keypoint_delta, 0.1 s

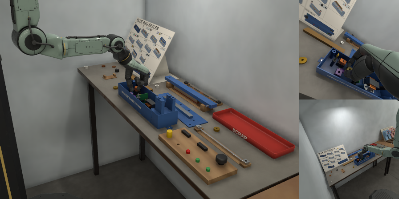R -56 608 1384, -8 100 4, 89 5 44, 5, tips 20 39 149, 21 73 150, 8 52 90, -14 48 80. Base. Camera 671, 1 43 90, 100 -2 0

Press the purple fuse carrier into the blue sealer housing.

R500508500504500502496500498t500500500i500500500m500500501r500500500 B500500500
